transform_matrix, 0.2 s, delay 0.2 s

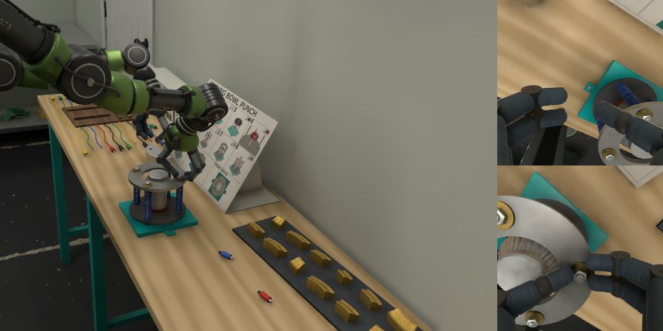R 630 -64 131, 0 0 -100, 72 -70 0, 11, tips 0 -15 129, 12 14 131, -12 14 130. L 618 120 164, 0 0 -100, 40 -92 0, 24, tips 0 21 129, 12 -20 131, -12 -19 130. Base. Camera 148 -1189 783, 47 77 -44, 87 -48 9
right matrix: 0.697 0.717 0.002 0.630 0.717 -0.697 -0.001 -0.064 0.001 0.002 -1.000 0.131; gripper: 0.011; thumb: 0.000 -0.015 0.129; index: 0.012 0.014 0.131; middle: -0.012 0.014 0.130
left matrix: 0.916 0.400 0.000 0.618 0.400 -0.916 0.002 0.120 0.001 -0.002 -1.000 0.164; gripper: 0.024; thumb: 0.000 0.021 0.129; index: 0.012 -0.020 0.131; middle: -0.012 -0.019 0.130
base: 0.000 0.000 0.000

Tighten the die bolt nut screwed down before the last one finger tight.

right gripper: 0.007; index: 0.012 0.006 0.131; middle: -0.012 0.013 0.131
left matrix: 0.916 0.400 0.000 0.618 0.400 -0.916 0.002 0.120 0.001 -0.002 -1.000 0.163; index: 0.012 -0.020 0.130; middle: -0.012 -0.020 0.130
